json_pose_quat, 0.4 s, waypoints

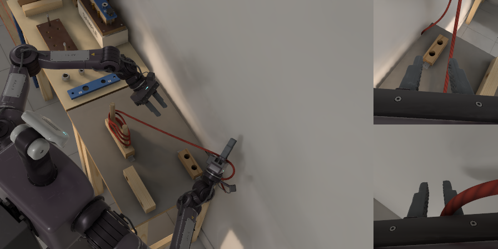R 630 -282 343, 80 9 59, 58 7 -81, 20. L 587 23 292, 14 -74 -66, -99 -17 -1, 36. Base. Camera -166 -565 1663, 47 29 -84, 64 -77 10
{"right": {"position": [0.630, -0.282, 0.343], "rotation": [0.666, -0.338, 0.302, -0.593], "gripper": 0.020}, "left": {"position": [0.587, 0.023, 0.292], "rotation": [0.260, 0.695, -0.589, 0.320], "gripper": 0.036}, "base": [0.000, 0.000, 0.000]}

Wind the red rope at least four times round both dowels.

{"right": {"position": [0.626, -0.301, 0.343], "rotation": [0.663, -0.337, 0.304, -0.595]}, "left": {"position": [0.576, -0.075, 0.284], "rotation": [0.263, 0.691, -0.593, 0.319]}}
